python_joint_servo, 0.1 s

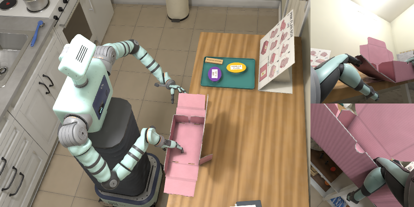R joints 24 22 -51 109 27 -97 87, 409 -55 871, 6 0 -100, 99 8 6, 81, tips 14 -6 103, 18 89 104, 3 90 105. L joints 9 58 -52 81 12 64 44, 384 263 897, 31 -89 -32, -74 -2 -68, 81, tips 13 11 103, 17 -87 105, 3 -89 106. Torso joints 340. Base. Camera 694 -820 2454, -23 54 -81, 97 21 -13
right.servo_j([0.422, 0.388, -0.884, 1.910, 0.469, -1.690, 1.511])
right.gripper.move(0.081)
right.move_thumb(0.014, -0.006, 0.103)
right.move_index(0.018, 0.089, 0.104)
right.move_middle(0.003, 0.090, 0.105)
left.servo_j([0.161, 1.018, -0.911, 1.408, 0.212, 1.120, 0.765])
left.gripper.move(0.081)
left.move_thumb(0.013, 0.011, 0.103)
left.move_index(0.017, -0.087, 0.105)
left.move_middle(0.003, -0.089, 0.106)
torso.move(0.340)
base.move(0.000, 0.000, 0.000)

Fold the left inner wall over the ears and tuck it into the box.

right.servo_j([0.425, 0.380, -0.875, 1.881, 0.512, -1.697, 1.502])
right.gripper.move(0.067)
right.move_middle(0.003, 0.075, 0.108)
left.servo_j([0.244, 1.108, -0.927, 1.483, 0.141, 1.038, 0.773])
left.gripper.move(0.080)
left.move_index(0.018, -0.089, 0.104)
left.move_middle(0.004, -0.090, 0.105)
